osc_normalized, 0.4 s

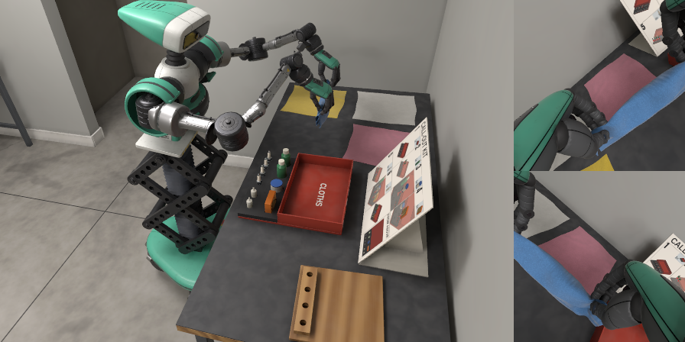R 568 62 201, 0 8 -100, 99 16 1, 0, tips 16 42 123, 21 58 126, 4 57 125, -13 51 122, -28 53 109. L 568 246 200, 0 -8 -100, -98 18 -2, 0, tips 17 -42 123, 23 -57 126, 4 -57 125, -12 -50 122, -28 -52 109. Base. Camera 722 -1254 975, -23 74 -63, 96 26 -5

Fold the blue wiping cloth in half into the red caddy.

[0.012, 0.002, -0.035, 0.000, 0.000, 0.000, 1.00, 0.000, 0.000, 0.000, 0.000, 0.000, 0.000, 0.000, 0.000, 0.000, 0.000, 0.000, 0.000, 0.000, 0.000, 0.000, 0.012, 0.001, -0.035, 0.000, 0.000, 0.000, 1.00, 0.000, 0.000, 0.000, 0.000, 0.000, 0.000, 0.000, 0.000, 0.000, 0.000, 0.000, 0.000, 0.000, 0.000, 0.000, 0.000, 0.000, 0.000]
